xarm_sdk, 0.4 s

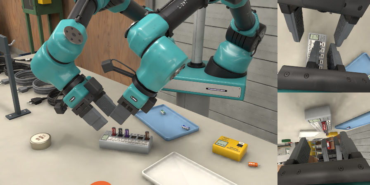R 781 -94 81, -7 70 -71, -99 -11 0, 69. L 764 -59 82, 6 -60 -80, -100 -8 -2, 20. Camera 1389 225 435, -86 -32 -39, -35 94 -1
right.set_servo_cartesian([780.9, -94.1, 80.5, -179.8, 44.9, -83.8])
right.set_gripper_position(620)
left.set_servo_cartesian([763.9, -59.0, 82.4, -178.7, -36.9, -86.4])
left.set_gripper_position(181)

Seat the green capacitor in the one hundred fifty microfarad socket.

right.set_servo_cartesian([770.4, -73.3, 136.6, -174.3, 44.6, -76.0])
right.set_gripper_position(313)
left.set_servo_cartesian([665.8, -34.0, 84.3, -174.7, -23.9, -113.1])
left.set_gripper_position(179)
